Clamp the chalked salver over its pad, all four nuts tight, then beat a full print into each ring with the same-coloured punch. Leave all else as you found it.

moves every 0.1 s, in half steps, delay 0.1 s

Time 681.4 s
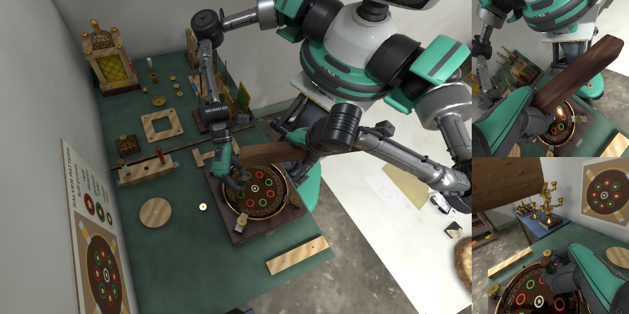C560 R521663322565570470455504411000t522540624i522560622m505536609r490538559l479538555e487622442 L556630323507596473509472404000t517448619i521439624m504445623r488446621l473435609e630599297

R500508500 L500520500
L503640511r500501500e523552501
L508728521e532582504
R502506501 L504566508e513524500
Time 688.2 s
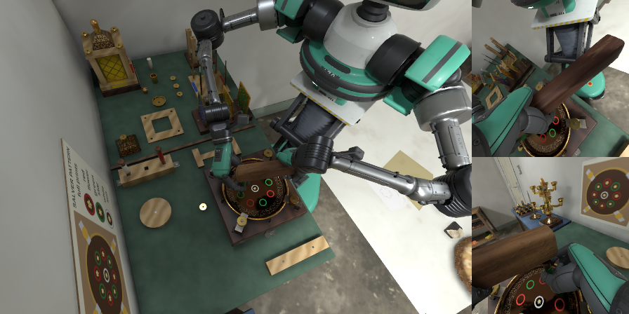C560 R521663321565570470455504411000t523541623i522560622m505535609r490538559l479538555e487622442 L557659326508596473509473404000t517447619i521438624m504445623r488445620l473435609e632609298

L493292517
L501406557
R501506503 L501488549
L498496518
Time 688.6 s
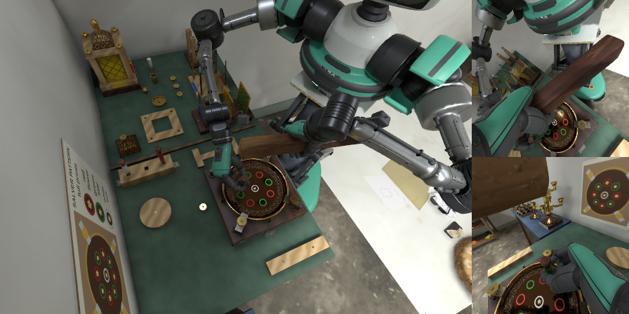C560 R521663322565570470455504411000t523541623i522560622m505535609r490538559l479538555e487622442 L556630330507596473509472404000t517447619i521439624m504445623r488445620l473435609e628599297

R501508498 L500496500502500501500
hold
R501506503 L502496501
R503498503 L509498499
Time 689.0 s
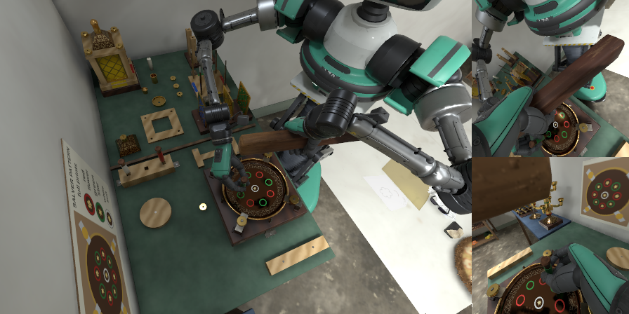C560 R521663321565570470455504411000t523541623i522560622m505535609r490538559l479538555e487622441 L556630331507596473509473404000t517447619i521439624m504445623r488445620l473435609e627599297

R508488501 L519498493
R535486490 L540498486
R563488480502498501500 L559496481501498498500
R579496475501496503500 L570496478
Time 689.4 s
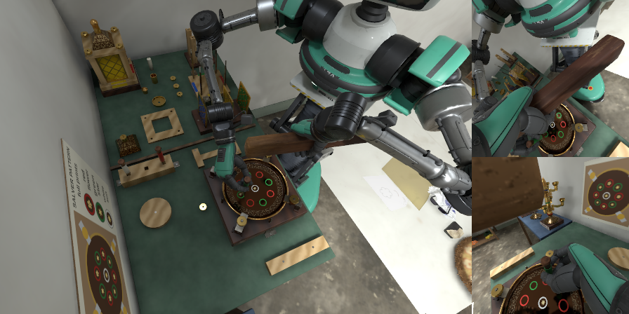C560 R525661320565570470455505411000t523541623i522560623m505536609r490538559l479538555e487622441 L561630329507596473509473404000t517447619i521439624m504445623r488445620l473435609e632600297

R575498476 L567498479
R555502484 L551498485
R532504491 L530498491
R511504497500500500500 L514496496
